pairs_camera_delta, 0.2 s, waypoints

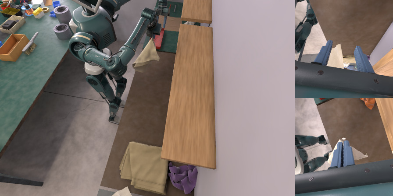R 36 -386 1009, 15 11 98, 95 27 -17, 2. L 103 -565 1262, -7 87 49, 89 28 -36, 50. Base. Camera 1929, 0 -53 -85

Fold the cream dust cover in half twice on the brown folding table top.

R: position x=-6 y=+4 z=+5 rotation rx=-0.4 ry=-1.0 rz=-1.1 grip=+1 | L: position x=-7 y=+13 z=+20 rotation rx=-3.9 ry=-6.4 rz=+1.6 | base forward=+0 left=+0 turn_left=+0.0
